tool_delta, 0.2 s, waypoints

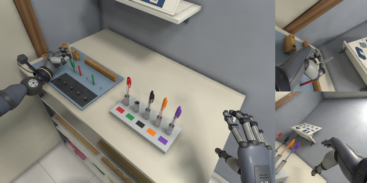R 257 372 215, -7 42 90, -3 -91 42, 96, tips 15 -12 123, 21 106 124, 4 106 125, -13 107 122, -28 104 102. L -263 431 632, 81 -13 57, 56 -8 -82, 0, tips 17 -35 106, 19 -54 108, 7 -45 64, -10 -42 57, -22 -41 52. Base. Camera 553, 6 72 69, 100 -8 0

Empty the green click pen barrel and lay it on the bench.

Rt500500500i500500500m500500500r500500500l500500500 L501499500t501497498i500503498m500500500r500501501l500500500 B500500500
